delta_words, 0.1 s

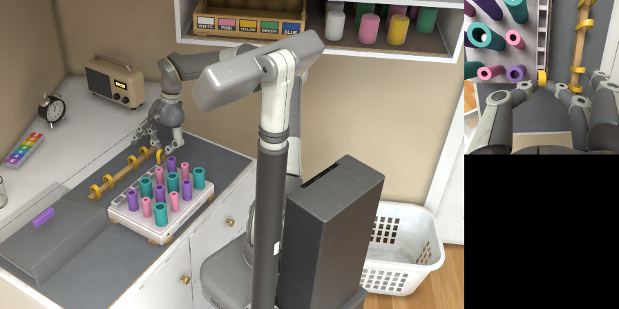R -214 1059 1358, -17 97 -15, -84 -6 54, 9, tips 0 -17 175, 30 94 176, 0 15 177, -30 95 176. Base. Camera 1986, 1 62 78, 100 -1 0

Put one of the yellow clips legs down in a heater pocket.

R right 1 down 3 tipleft 1 close 9t500507497i500501500m500489495r500500500 B500500500
